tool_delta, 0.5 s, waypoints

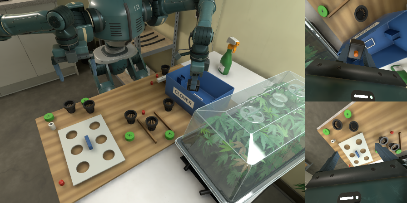R -277 421 595, 0 100 0, 95 0 32, 110. L 177 491 639, 0 100 2, 18 -2 98, 39. Base. Camera 681, 1 68 73, 100 -1 0

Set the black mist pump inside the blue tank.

R500500500 L483544518499500542491 B500500500
